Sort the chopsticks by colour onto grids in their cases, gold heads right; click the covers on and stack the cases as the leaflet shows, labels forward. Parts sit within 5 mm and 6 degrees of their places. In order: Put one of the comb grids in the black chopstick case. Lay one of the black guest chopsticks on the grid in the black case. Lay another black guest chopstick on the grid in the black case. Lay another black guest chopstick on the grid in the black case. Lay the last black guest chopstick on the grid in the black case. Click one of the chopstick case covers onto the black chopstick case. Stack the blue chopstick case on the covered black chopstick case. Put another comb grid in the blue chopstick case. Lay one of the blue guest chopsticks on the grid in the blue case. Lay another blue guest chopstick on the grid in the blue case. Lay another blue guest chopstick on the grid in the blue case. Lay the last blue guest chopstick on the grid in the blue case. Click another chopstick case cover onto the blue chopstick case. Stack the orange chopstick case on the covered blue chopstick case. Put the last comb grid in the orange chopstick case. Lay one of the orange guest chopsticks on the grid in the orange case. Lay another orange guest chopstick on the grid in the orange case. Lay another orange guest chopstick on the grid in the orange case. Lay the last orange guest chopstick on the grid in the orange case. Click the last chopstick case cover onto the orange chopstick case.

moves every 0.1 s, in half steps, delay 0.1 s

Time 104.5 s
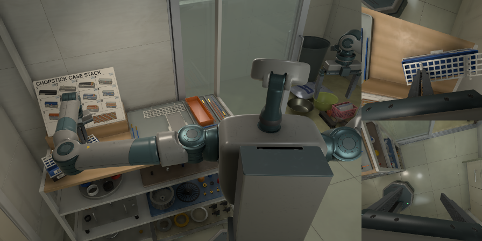C538 R662670496500600500600500491128e716617432 L362713490492600505423497436005e393654405

L504496498
hold
hold
L502502498
L502508498
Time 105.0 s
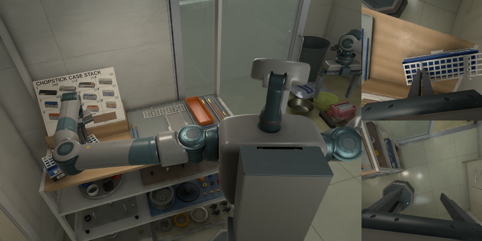C538 R662670496500600500600500491128e716617432 L363713490492600505423497436005e393654405

L502514498
L502516496
L502512496
L504506496
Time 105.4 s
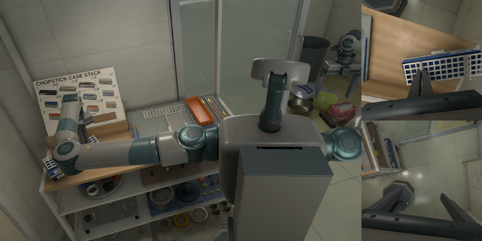C538 R662670496500600500600500491128e716617432 L363716490492600505423497436005e393654405

L506500498
L506498498498500500500
L504500498492500495500
L504504498489500491500
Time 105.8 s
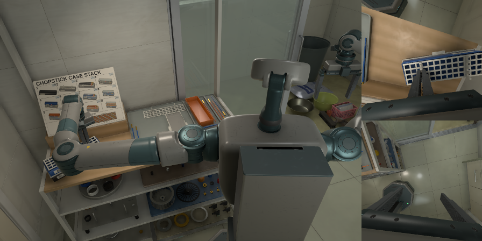C538 R662670496500600500600500491128e716617432 L364716490493600504423497436005e393654406

L502506498489500489500
L502506498493500489500
L502504498497500492500
hold
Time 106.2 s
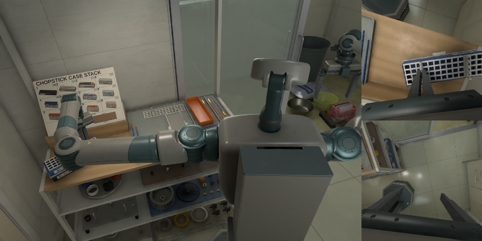C538 R662670497500600500600500491128e716617432 L364718490499600499423499436005e393653410

hold
L502498498
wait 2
L500502498
L498508498
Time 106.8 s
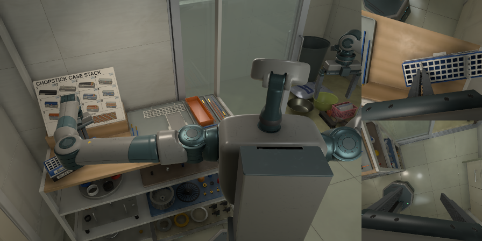C538 R662670496500600500600500491128e716617432 L364718490500600499423499436005e393653411

L498520498
L500530498
L502530498
L502520500
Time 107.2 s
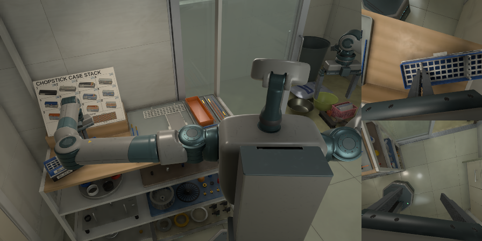C538 R662670496500600500600500491128e716617432 L363723490500600498423499436005e393653411

L502510498
hold
hold
hold
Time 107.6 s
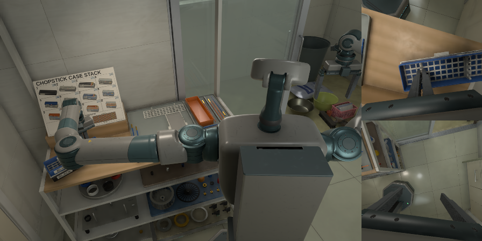C538 R662670496500600500600500491128e716617432 L363725490500600499423500436005e393653411

hold
hold
L500498498500500500510
L500498498500500500509
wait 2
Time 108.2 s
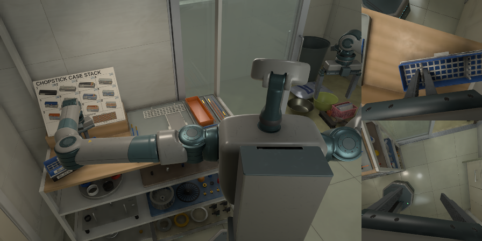C538 R662670496500600500600500491128e716617432 L363725490501600499423500436014e393653411

L502492498
L502482498
L502464498
L502444498500498500500
L506442500500492500500
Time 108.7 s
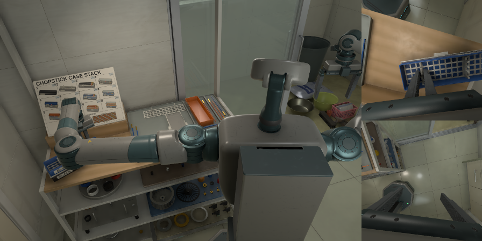C538 R662670496500600500600500491128e716617432 L363722490500600499423500436014e393653411

L514454503500480500500
L527474508500458500500e502504506
L541486515500434500500e501506508
L554494521500412500500
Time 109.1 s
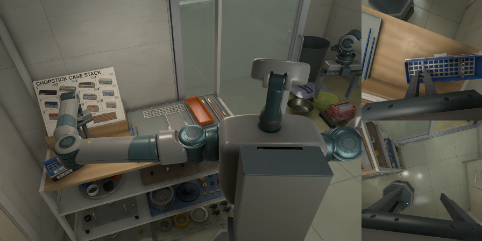C538 R662670496500600500600500491128e716617432 L366715491501600499433500425014e393653411

L562496523500398500500
L566498524500392500500
L568498524500388500500
L570498526500386500500
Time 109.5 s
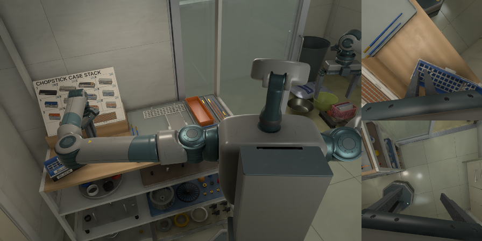C538 R662670496500600500600500491128e716617432 L376715495501600499484499401014e393653413

L570498526502386500500
L570498526502386500500
L570496526502386500500
L570496526500386500500
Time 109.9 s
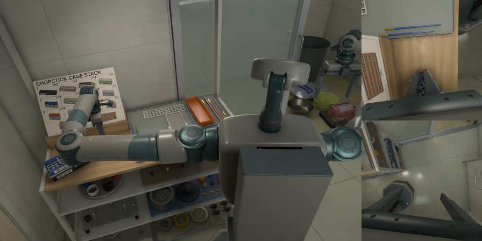C538 R662670496500600500600500491128e716617432 L387715500500600500548500412014e393652415

L568498526500386498500
L568498526500386498500
L568498524502386500500
L570496524502390500500
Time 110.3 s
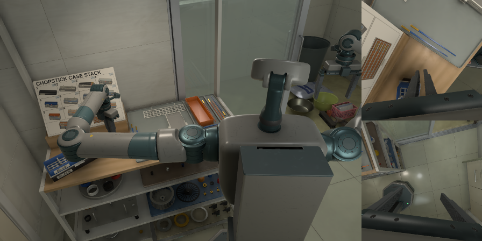C538 R662670496500600500600500491128e716617432 L398715504500600500591500459014e393651420

L568496526502396500500
L570498526500414498500
L568502526500436498500
L568516526500460500500
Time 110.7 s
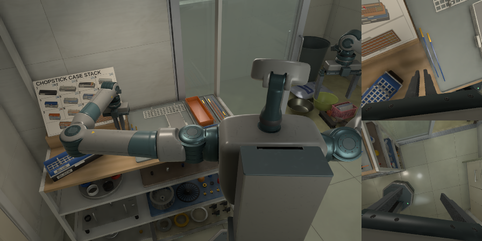C538 R662670496500600500600500491128e716617432 L409715509500600501599500514014e394650426

L568536524500480500500
L564556523
Re500502502 L556570521e509500543
L543568516
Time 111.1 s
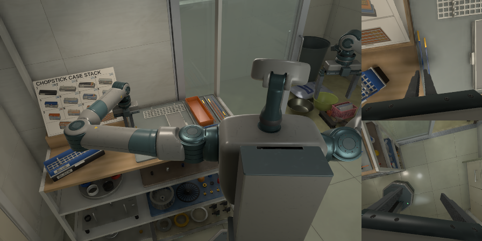C538 R662670496500600500600500491128e716617432 L420721513500600500596500527014e395651433

L527550508
L518530503
hold
hold
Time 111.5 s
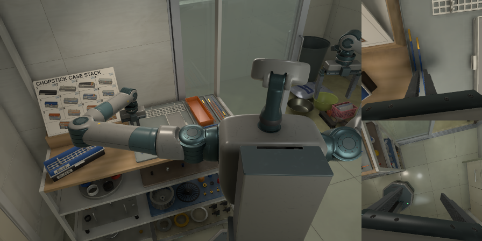C538 R662670496500600500600500491128e716617432 L425730515500600500596500527014e396651436

hold
hold
L500502500
L500508500
L500520500
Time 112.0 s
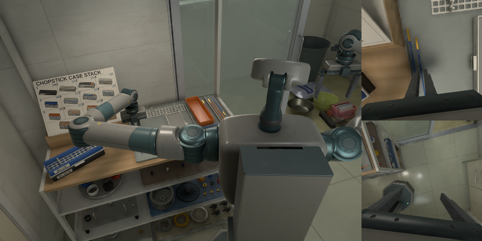C538 R662670496500600500600500491128e716617432 L425730516500600500596500527014e396651436

L500528500
L500526500
L500518498
L500510498
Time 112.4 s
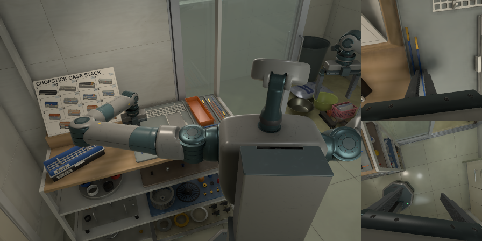C538 R662670496500600500600500491128e716617432 L425735516500600500596500527014e396652437

hold
hold
L500498498500498500486
hold
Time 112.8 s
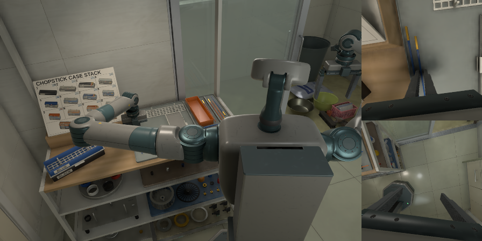C538 R662670496500600500600500491128e716617432 L425735516500600500596500527005e396652437

hold
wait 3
L500490498
L500478494500502500500
L496448478500508500500
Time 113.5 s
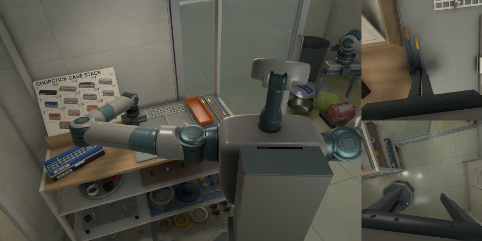C538 R662670496500600500600500491128e716617432 L425735516500600500596500528004e396652437

L489418457500516500500
L474396422500528500500
L457392394500538500500
L432414376498546500500
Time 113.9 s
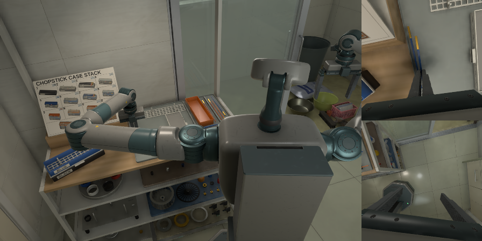C538 R662670497500600500600500491128e716617432 L422722508500600501598500517004e394651424

L406442376498552500500e493522365
L380470396498556500500e500526384
L360488422498558500500e503524412
L345496451498556502500e502510448
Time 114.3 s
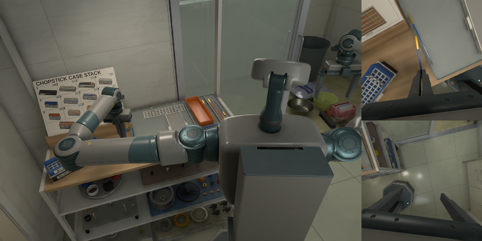C538 R662670496500600500600500491128e716617432 L407712489501600501599500488004e393655403

Re498496500 L338498475498556502500e504504480
L334498490500556502500e499498508
L333498500500558502500e498490530
L333500502500556504500e499488542
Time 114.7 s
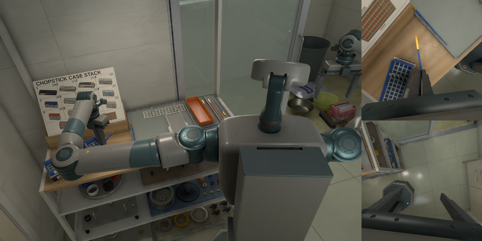C538 R662670496500600500600500491128e716617432 L380712485502600500590498457004e393655402

L335500500502556504500e498490554
L352504492502550504500
L375508484502542504500
L413512483500530504500
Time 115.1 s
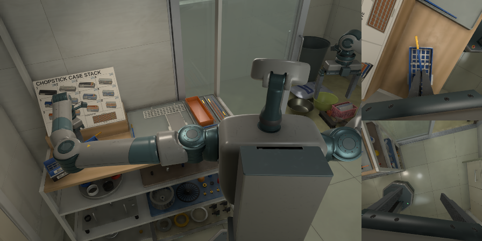C538 R662670497500600500600500491128e716617432 L354713484502600500573499431004e393653410

L447514486500518504500
hold
hold
L498500498
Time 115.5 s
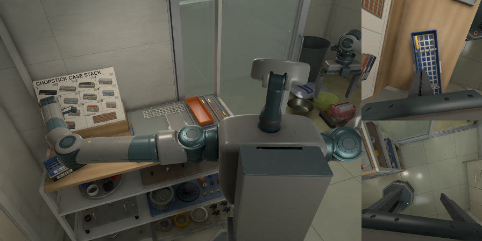C538 R662670496500600500600500491128e716617432 L345715482501600500565499424004e393653412

hold
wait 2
L502500500
L502504500500502500500
L502512498
